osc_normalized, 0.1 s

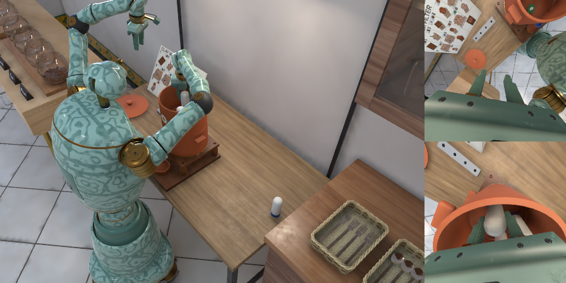R 489 48 356, 0 0 -100, 72 -70 0, 42. L 409 268 570, -6 10 -99, -85 -53 0, 39. Base. Camera -256 -1067 1429, 44 54 -72, 77 -64 -1

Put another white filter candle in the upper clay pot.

[0.000, 0.000, 0.003, 0.000, 0.000, -0.329, 0.35, 0.000, 0.000, 0.000, 0.000, 0.000, 0.000, 0.29, 0.000, 0.000, 0.000]
